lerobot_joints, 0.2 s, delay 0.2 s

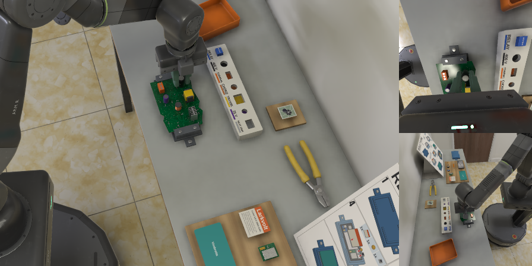R joints -42 42 80 0 57 119, 497 307 45, -1 0 -100, 97 22 0, 16. Torso joints 376. Camera 446 -437 1091, 7 49 -87, 100 -9 3
{"j1.pos": -41.9, "j2.pos": 42.5, "j3.pos": 80.2, "j4.pos": 0.4, "j5.pos": 57.3, "j6.pos": 118.8, "grip.pos": 15, "t1.pos": 375.6}

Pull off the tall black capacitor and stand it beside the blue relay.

{"j1.pos": -41.1, "j2.pos": 42.8, "j3.pos": 75.8, "j4.pos": 2.2, "j5.pos": 64.7, "j6.pos": 117.2, "grip.pos": 0, "t1.pos": 375.7}
